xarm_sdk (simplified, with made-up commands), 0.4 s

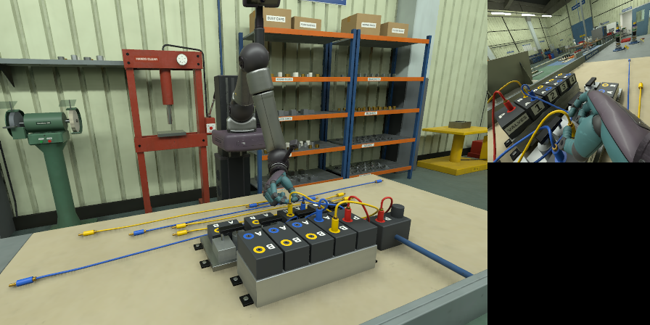R 603 -60 906, 81 15 -57, 28 -95 15, 9, tips 17 30 106, 18 63 108, 7 44 74, -10 41 65, -22 40 58. Base. Camera 1193 -436 1212, -90 35 -25, 37 93 -3
arm.set_servo_cartesian([602.7, -60.5, 905.6, 165.1, -53.8, 28.9])
arm.set_gripper_position(78)
arm.move_thumb(16.9, 29.8, 106.1)
arm.move_index(18.1, 63.4, 108.1)
arm.move_middle(6.7, 43.8, 73.9)
arm.move_ring(-9.8, 40.8, 64.6)
arm.move_little(-21.8, 39.8, 58.1)
base.move(0.0, 0.0, 0.0)

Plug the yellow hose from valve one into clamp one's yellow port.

arm.set_servo_cartesian([602.5, -60.8, 904.9, 165.1, -53.8, 28.8])
arm.set_gripper_position(11)
arm.move_thumb(16.9, 34.8, 106.1)
arm.move_index(18.1, 57.4, 108.2)
arm.move_middle(6.7, 43.8, 74.0)
arm.move_ring(-9.8, 39.8, 66.3)
arm.move_little(-20.8, 38.9, 59.9)
base.move(0.1, 0.0, 0.0)
